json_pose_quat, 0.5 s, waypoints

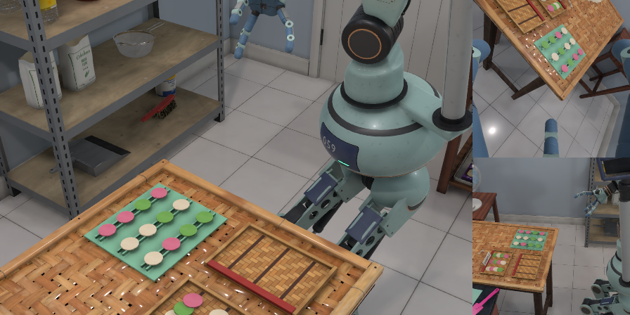R 263 -51 307, 63 55 -54, 70 -71 8, 138, tips 0 -77 147, 66 38 147, -66 38 147. Base. Camera 929 944 853, -43 -69 -58, -85 53 0
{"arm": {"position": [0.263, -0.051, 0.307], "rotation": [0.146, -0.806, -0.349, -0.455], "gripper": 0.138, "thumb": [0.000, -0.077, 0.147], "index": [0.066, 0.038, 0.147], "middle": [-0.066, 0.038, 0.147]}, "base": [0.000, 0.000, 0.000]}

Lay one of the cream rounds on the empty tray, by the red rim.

{"arm": {"position": [0.279, -0.046, 0.292], "rotation": [0.232, -0.857, -0.314, -0.335], "gripper": 0.113, "thumb": [0.000, -0.066, 0.147], "index": [0.054, 0.031, 0.147], "middle": [-0.054, 0.031, 0.147]}}
